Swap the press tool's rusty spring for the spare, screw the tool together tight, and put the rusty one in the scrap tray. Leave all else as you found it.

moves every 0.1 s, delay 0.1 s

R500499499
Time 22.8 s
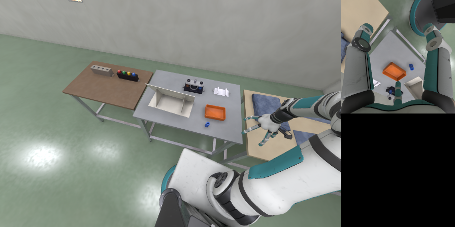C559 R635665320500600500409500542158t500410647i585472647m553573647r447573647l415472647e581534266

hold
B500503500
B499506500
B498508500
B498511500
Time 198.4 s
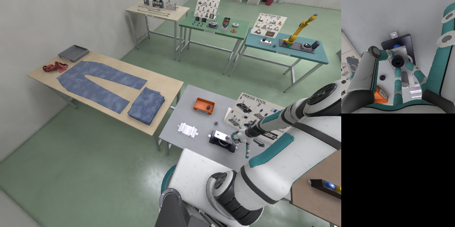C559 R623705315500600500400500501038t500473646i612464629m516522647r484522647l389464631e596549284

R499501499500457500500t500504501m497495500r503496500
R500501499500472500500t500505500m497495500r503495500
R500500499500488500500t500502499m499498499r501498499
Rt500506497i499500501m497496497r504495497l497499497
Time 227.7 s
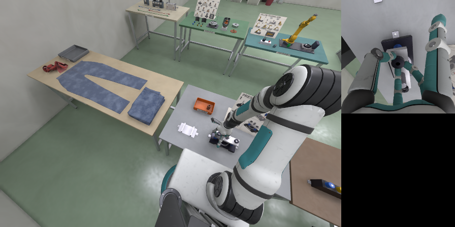C559 R594706330501600500600499491026t500479646i600468640m512517645r487517646l400467640e579549295

R500500498500553500500
R500501499500553500500
R500501499500553500500
R500500499500553500500
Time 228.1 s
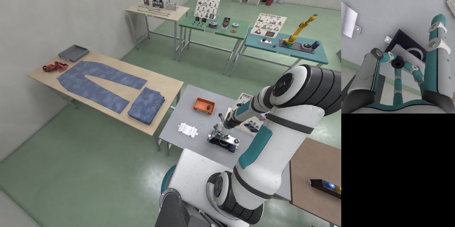C559 R594706330500600500565499424026t500479645i600468640m512517645r487517646l400467640e579549295

R500501499500552500500t500509496i499500500m494493496r505492496
R500501499500548500500t500504498i499500500m497497498r502496498
R500501499500541499500t500499500i501500500m499500500r499500500
R500500499500517499500m500501500
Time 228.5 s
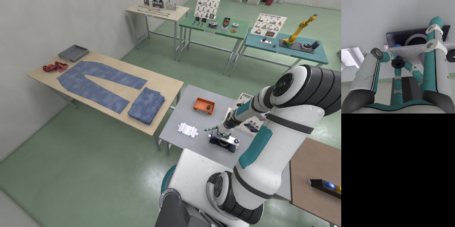C559 R594706330500600499499499400027t500479645i596469643m512518646r487518646l400467640e579549295

R500499499501487500500t500499500r500501500
R500498499501464500500t500499500m500500499r500501500
R501498498500453500500t500498500m501501500r499502500
R501498498500449500500i499500501
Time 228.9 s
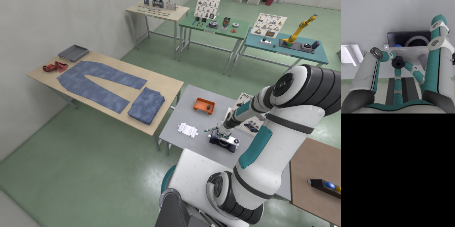C559 R594706330501600500523500403031t500477646i600468640m513520646r486519646l400467640e579548295

R501498499500448500500i499500501m501500500
R500498499500447500500t500499500i504499497m502501500r499501500l496499497
R500499499500447501500t500499500i507497494l494498495
R500499498500448501500t500498501i508497493m502502501r500501500l492498493
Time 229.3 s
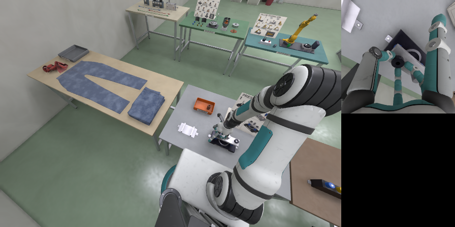C559 R594705330501600500584499446034t500475646i601468640m514520646r485521646l399467639e578548294

R501499498500448500500i507497494r500501500l494498495
R501499499500448500500i506498495
R500499499500448500500l495498496
R500499499500448500500i510497491l496499497
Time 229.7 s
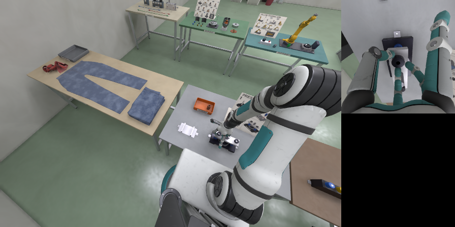C559 R594705330500600500598500520036t500474647i604466637m515522647r485520646l396466637e579548294

R501499499500447500500l491497492
R501499499500447500500l493498494
R500499499500448501500i504499496l496499496
R500499498500448501500i504499496l498500498
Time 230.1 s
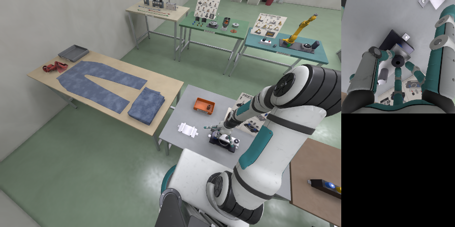C559 R594705330500600500556500583037t500474647i610464632m516522647r485521646l388464630e579548294

R501499499500448500500
R501499499500447500500i504499496
R500499499500447500500
R500499498500448500500
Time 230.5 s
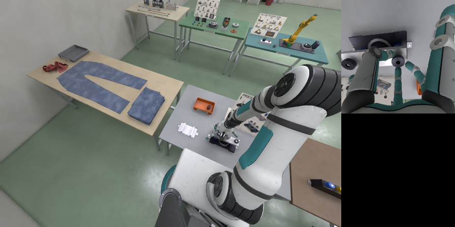C559 R594705330500600500482500598037t500474647i610465631m516522647r485521646l387464629e579548294

R500499498501448500500i504498496
R500499499500448500500
R501499499500447500500i503499497
R501499499500446500500i500500499
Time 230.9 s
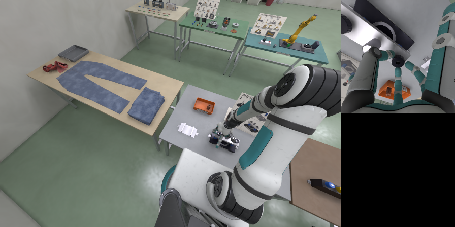C559 R594705330500600500419500558037t500474647i613463629m516522647r485521646l387464629e579548294

R500499499500445500500
R500499499500445500500i501499499
R500499499500445500500i502499498
R501500498500445501500
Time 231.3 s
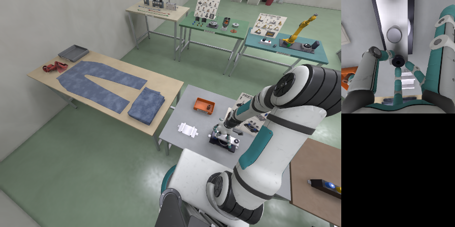C559 R594705330500600500402500482037t500474647i610464631m516522647r485521646l387464629e578548294

R500500498500449501500t500503500m498497500r501498500
R500501498500456500500t500505500i501500499m497496500r503496500
R500501499501468500500t500505500m497496500
R500500499501485500500t500504500m498496500r503496500
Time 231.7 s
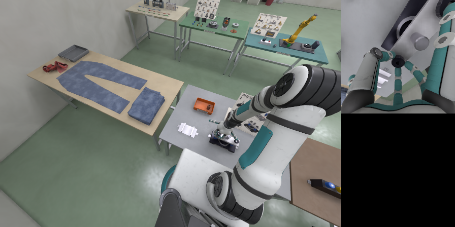C559 R594705329500600499437500422031t500477647i612463630m514519647r486519647l387464629e579548294

R501499498500496500500t500503499m499498499r501499499l501500501
Rt500507496i495502504m496494496r504495497l505501504
Rt500512493i494502505m494491494r506492494l506501505
Ri494502505r507492494l506502505
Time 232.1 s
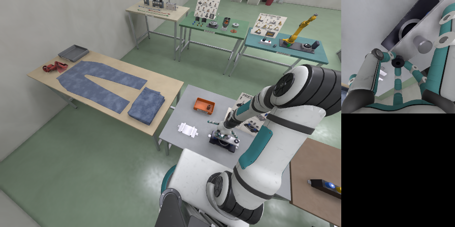C559 R594705329500600499443500418028t500479646i610464631m512518646r486518646l390464631e579548294

Rt500512494i494502505m494491495r507491495l506502505
Ri494502505l506502505
R501498498i494502504l506502504
Ri494502504l506502504
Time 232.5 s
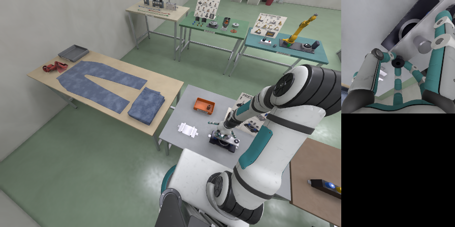C559 R594705329500600499443500418027t500479646i603467637m512517646r487517646l397466637e579548294

Ri494502504l506502504
Ri493502504r508492495l507502504
R501498498500502500500i493502504l507502504
R501498498500514500500
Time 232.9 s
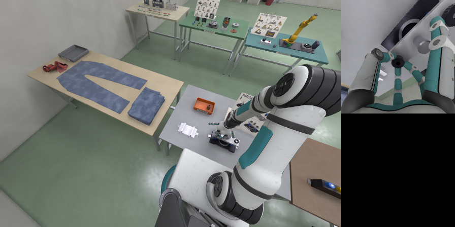C559 R594705329500600499443500418027t500479646i595469642m512517646r487517646l404469642e579548294

R501498498500528500500i495502503l505502503
R501499498500542500500
R501499498500551500500
R501498498500555500500
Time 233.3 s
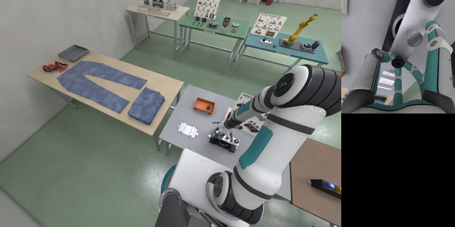C559 R594705329500600499412500452027t500479646i590471645m512517646r487518646l410471645e579548294

R500498498500555500500
R500499498500555500500
R501499498500555500500
R501498498500555500500
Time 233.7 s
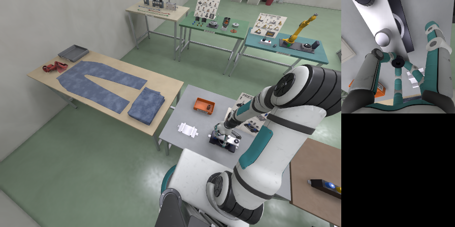C559 R594705329499600500405500530027t500479646i589471645m513517646r488518646l410471645e579548294

R500498498500554500500m493491495r506490494
R500499498500553500500
R500499498500553500500
R500498498500553500500
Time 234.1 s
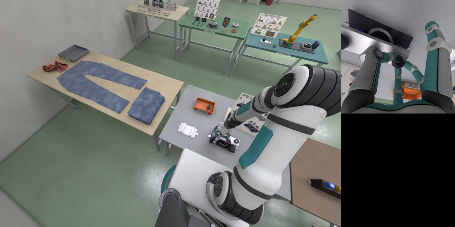C559 R594705329500600500454499589027t500479646i589471645m513517646r487518646l410471645e579548294

R501498498500552500500
R501499498500552500500
R500499499500553500500
R500498499500553500500m491491494r507491495
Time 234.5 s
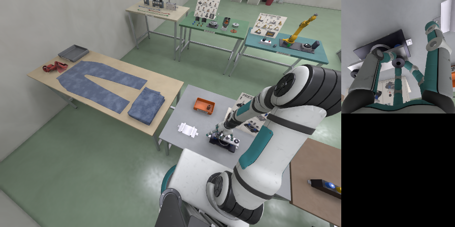C559 R594705329500600500529500596027t500480646i589471645m513517646r487518646l410471645e579548294

R501498499500552500500
R501499499500552500500
R501499499500553500500
R501498499500553500500
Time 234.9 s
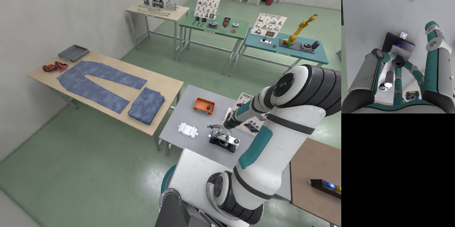C559 R594705329500600500588500548026t500479646i589471645m513517646r488518646l410471645e579548294

R501498498501552500500
R501499498501552500500
R501499499500553500500
R501498499500553500500
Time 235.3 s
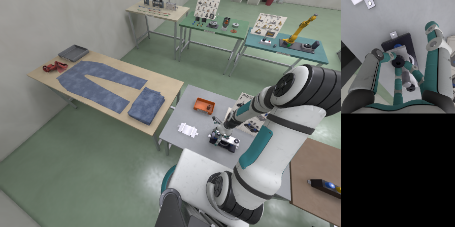C559 R594706329500600500596500473026t500479646i589471645m513517646r488517646l410471645e579548294

R501498498500553500500
R501499498500552500500
R501499498500552500500m492493495
R501498498500553500500m493493495r506492495
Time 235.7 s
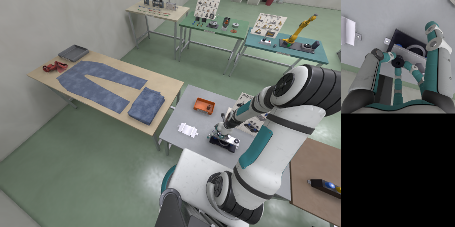C559 R594706329500600500550500414026t500479646i589471645m512517646r487517646l410471645e579548294

R501499498500549500500t500506497m497496498r503496498
R501499498500542500500t500499500m501500500r501500500
R500498498500519500500r500501500
R500498499500489500500m501501500
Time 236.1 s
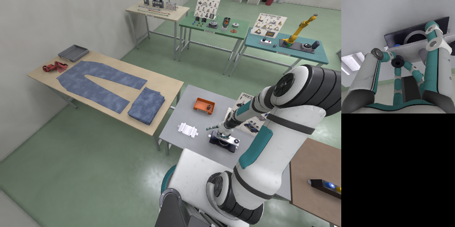C559 R594705329500600500488500401029t500477647i589471645m513517646r486518647l410471645e579548294

R501497499500466500500t500500499
R501497499500453500500t500499500m501502500r499501500
R500498498500448500500t500497500m502503500r498503500
R500499498500448500500t500497500
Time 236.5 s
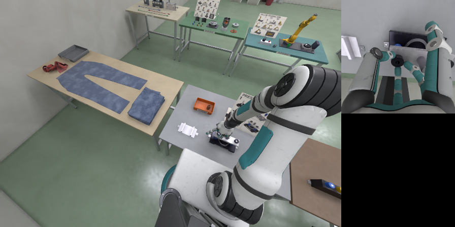C559 R594705329500600500539499408031t500476647i589471645m514519646r486519646l410471645e579548294

R500499499501448500500i503499499l497499499
R501499499501448500500i513496493l487496492
R501499499500448500500i516494489l487496492
R501499499500447500500i514495490r500501500l488496492
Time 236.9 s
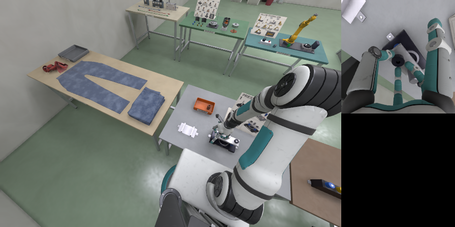C559 R594705329501600500592500460037t500473647i597469642m515521646r484521646l403469642e578548294

R500499499500447500500i507498494m501501500l488496491
R500499499500448500500i506498495l490497492
R500499499500448500500
R501499499500448501500l497499497
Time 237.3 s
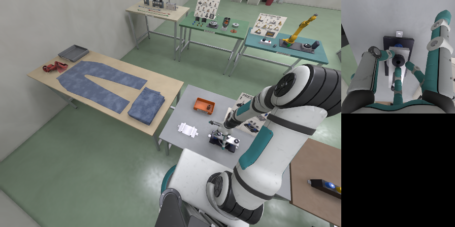C559 R594705329501600500593499536037t500473647i605466636m516522646r485521646l390464632e578548293

R501500498500448501500i504499497
R501500499500448500500i504499497l499499499
R500499499500447500500i504499497l497499497
R500499499500447500500i504499496l497499497
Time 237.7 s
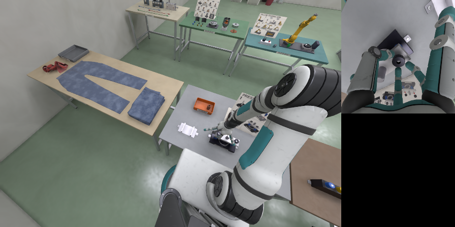C559 R594705329500600500542500591038t500473647i609465633m516522646r485522646l389464631e579548294

R500499499500448500500l499499498
R501499499500448500500i503499497l499499498
R501499498500448500500l498499498
R500499498500448500500l498500498
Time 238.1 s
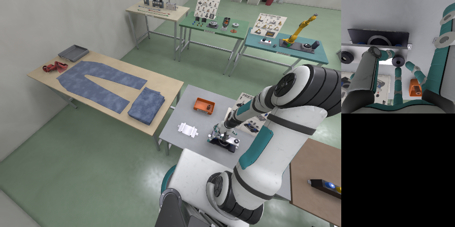C559 R594705329500600500467500594038t500473647i612464630m516522646r485522646l390464632e579548294

R500499499500447500500
R500499499501446500500l497499497
R500500499500446500500
R500500498500446500500l496499496
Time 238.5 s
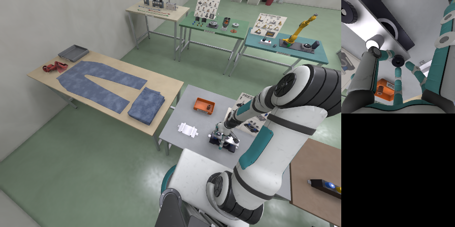C559 R594705329500600500410500543038t500473647i613463629m516522646r485522646l390464632e579548293

R501499499500445500500l497499497
R501499499500445500500
R500500499500446500500
R500501498500449501500t500503500m498498500r501498500l498499498
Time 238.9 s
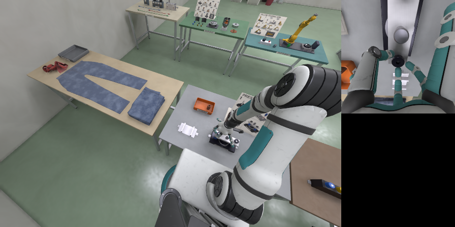C559 R594705329500600499406500465038t500473647i613463629m516522646r485522646l389464631e579548294

R500501498500455501500t500505500m497496500r502496500
R501501499500466500500t500505500
R500500499501483500500t500505500m497496500r503496500l499500499
R500499498501495500500t500502499m499499499r501499499
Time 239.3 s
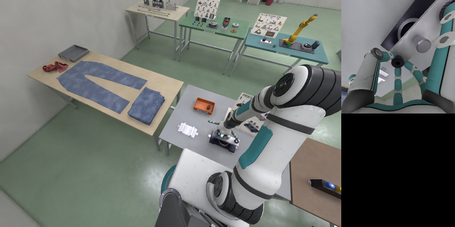C559 R594705329500600499441500419030t500477647i613463629m514519647r486519647l387463629e579548294

R501499498500500500500t500506496i496501503m497496497r503496497l502501502
Rt500510494i494502505m495494495r505493495l505502504
Rt500511494i494502505m495494496r506493496l507502506
R500499499500506500500t500509496i494502505m497495498r505494497l507502506
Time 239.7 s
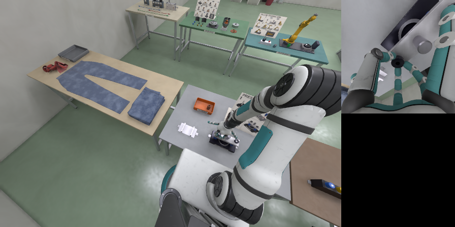C559 R594706329500600499442500418027t500479646i609465632m512517645r487518646l392465634e579548294

R500499498500519500500t500507496i494502505m497496498r504495497l505501503
R500499498500533500500t500507497i494502504l503501502
R500499498500545500500t500508496i494502504m496495497r503494497l503501502
R501499498500552500500t500510496i494502504m495494497r504493497l505502503
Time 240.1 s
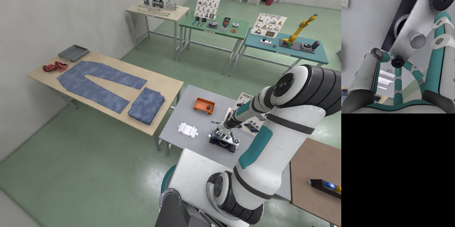C559 R594706329500600499418500443027t500478646i602467638m513517645r487518646l399467639e579548294

R501499499500555500500t500511494i493502504m495494496r505492496
R501499499500555500500t500511494i493502504m495493496r505491495
R500499499500555500500i493502504l504501502
R500499499500555499500i494502503l504501502
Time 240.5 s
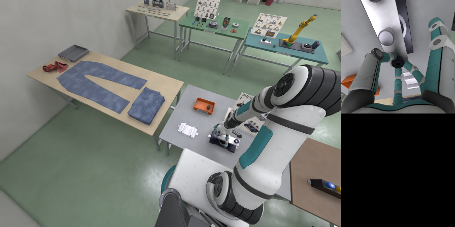C559 R594706329499600500402499519027t500479645i594469642m512517645r487518646l404469642e579548294

R501499499500554499500
R501499498500553500500l504501502
R501499498500553500500
R501499498500553500500
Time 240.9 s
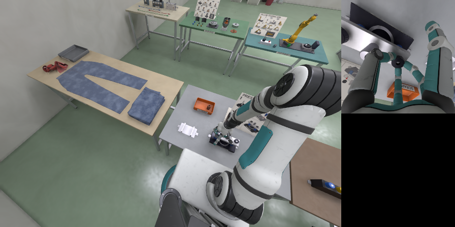C559 R594706329500600500445500583027t500479645i589471645m513517645r487518646l408470644e579548294

R501499498500552500500
R501499498500552500500
R501499498500553500500
R501499498500553500500
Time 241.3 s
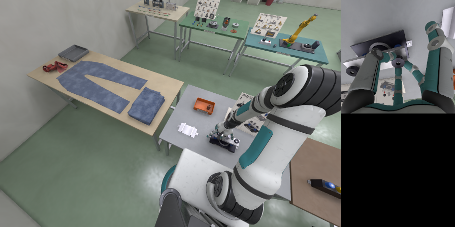C559 R594706329500600500518500598027t500479645i589471645m513517645r488518645l410470645e579548294

R501499498500552500500t500510495m493493496l501501500
R501499498500552500500
R501499498500553500500
R501499498500553500500
